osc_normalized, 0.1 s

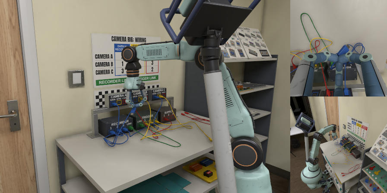R 426 185 1039, -4 -3 -100, 63 77 -5, 1, tips 0 -10 132, 6 3 130, -8 6 133. Base. Camera -403 773 1296, 77 -61 -20, -62 -79 0

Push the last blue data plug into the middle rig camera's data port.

[0.043, -0.050, 0.014, 0.015, -0.069, -0.190, 1.00, 0.000, 0.000, 0.000, 0.000, 0.000, 0.000, 0.000, 0.000, 0.000, 0.000, 0.000, 0.000]
